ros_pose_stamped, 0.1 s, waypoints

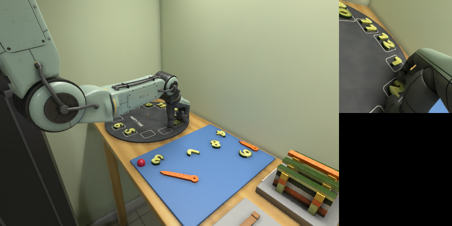R 221 492 867, 0 2 -100, 18 98 2, 22, tips 23 28 129, 22 84 130, 8 53 82, -14 50 72. Base. Camera 415 -185 1270, -28 85 -44, 95 32 0
pose: {position: {x: 0.2205, y: 0.4922, z: 0.8669}, orientation: {x: 0.091, y: 0.996, z: 0.010, w: 0.001}}
gripper: {position: 0.0221}
thumb: {thumb_x: 0.0226, thumb_y: 0.0275, thumb_z: 0.1287}
index: {index_x: 0.0225, index_y: 0.0843, index_z: 0.1304}
middle: {middle_x: 0.0079, middle_y: 0.0530, middle_z: 0.0818}
ring: {ring_x: -0.0135, ring_y: 0.0495, ring_z: 0.0724}
base: {forward: 0.0000, left: 0.0000, turn_left: 0.000}

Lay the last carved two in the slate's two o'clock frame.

pose: {position: {x: 0.2205, y: 0.4917, z: 0.8667}, orientation: {x: 0.094, y: 0.996, z: 0.009, w: 0.002}}
gripper: {position: 0.0235}
thumb: {thumb_x: 0.0226, thumb_y: 0.0265, thumb_z: 0.1287}
index: {index_x: 0.0225, index_y: 0.0853, index_z: 0.1303}
middle: {middle_x: 0.0079, middle_y: 0.0525, middle_z: 0.0807}
ring: {ring_x: -0.0135, ring_y: 0.0500, ring_z: 0.0717}
base: {forward: 0.0002, left: 0.0000, turn_left: -0.001}
